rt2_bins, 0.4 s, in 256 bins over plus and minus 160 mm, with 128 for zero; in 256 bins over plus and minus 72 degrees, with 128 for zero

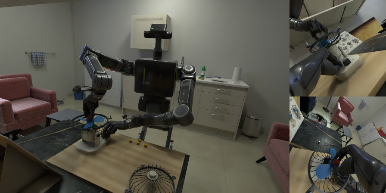R 489 -218 941, 0 0 -100, -50 -87 0, 19, tips 14 30 124, 24 64 125, 6 64 125, -10 43 56, -22 42 50. L 414 -185 795, 60 -44 -67, -54 39 -74, 0, tips 14 -48 121, 23 -49 125, 5 -50 125, -10 -43 57, -22 -41 52. Base. Camera 1086 239 1267, -92 -27 -28, -30 95 6

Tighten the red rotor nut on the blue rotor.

0 128 128 128 128 127 129 200 124 115 131 129 134 130 127 134 130 128 128 128 128 128 128 128 128 128 128 128 128 255 128 128 128 128 128 128 128 128 128 128 127 127 128 128 127 128 128 128
